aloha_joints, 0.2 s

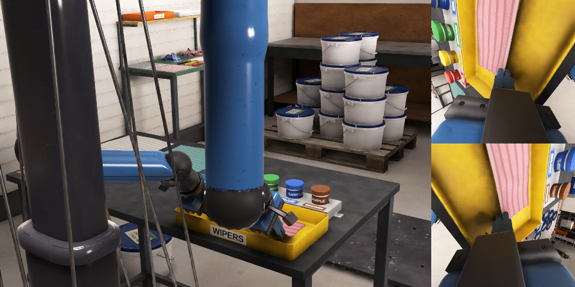R joints -30 -18 98 -24 -49 -49, 417 -100 878, 61 0 -79, 79 0 61, 2. L joints -30 -18 98 -24 -49 -49, 417 99 878, 61 0 -79, -79 0 -61, 2. Torso joints 839. Base. Camera -633 -706 1485, 76 57 -30, 59 -80 -3
[-0.525, -0.310, 1.706, -0.420, -0.847, -0.860, 0.03, -0.523, -0.310, 1.706, -0.420, -0.848, -0.854, 0.03, 0.839, 0.000, 0.000, 0.000]

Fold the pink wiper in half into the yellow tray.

[-0.524, -0.312, 1.707, -0.420, -0.845, -0.860, 0.22, -0.523, -0.310, 1.705, -0.420, -0.847, -0.854, 0.22, 0.839, 0.000, 0.000, 0.000]
